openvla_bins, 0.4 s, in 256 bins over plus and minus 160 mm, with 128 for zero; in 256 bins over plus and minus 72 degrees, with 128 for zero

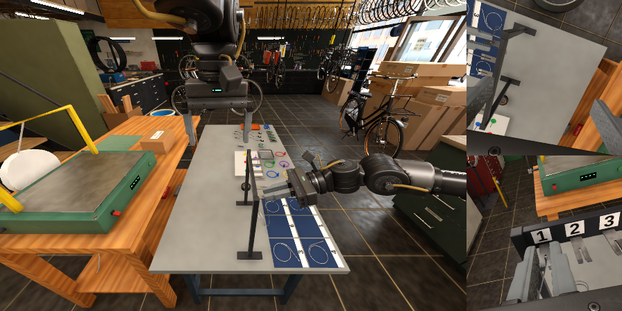R 102 113 463, -94 28 19, 1 -55 84, 14. L -31 -40 354, 0 83 55, -99 6 -9, 110. Base. Camera 1474, 0 -83 -55

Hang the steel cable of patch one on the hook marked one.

132 126 126 128 128 128 33 128 128 128 128 128 128 255 128 128 128
